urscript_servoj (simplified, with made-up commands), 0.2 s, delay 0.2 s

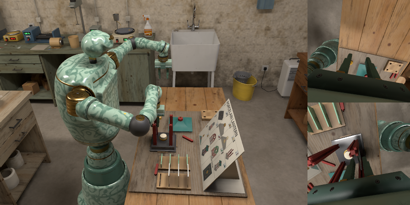R joints 87 19 -90 112 117 -111 35, 375 -29 973, 0 0 -100, -100 -6 0, 22. L joints 109 81 -95 120 134 -117 -8, 375 388 1067, 0 0 -100, 100 7 0, 40. Torso joints 353. Base. Camera 581 -1159 1839, -15 83 -53, 99 15 -4
right: servoj([1.5136, 0.3390, -1.5658, 1.9578, 2.0337, -1.9324, 0.6106])
right: rq_move(203)
left: servoj([1.9002, 1.4174, -1.6637, 2.1008, 2.3468, -2.0475, -0.1319])
left: rq_move(162)
set_torso([0.353])
set_base([0.000, 0.000, 0.0000])

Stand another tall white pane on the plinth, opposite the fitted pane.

right: servoj([1.6458, 0.4720, -1.4985, 2.0000, 2.2338, -2.0078, 0.5586])
left: servoj([1.8976, 1.4158, -1.6649, 2.1001, 2.3432, -2.0440, -0.1332])
set_torso([0.354])
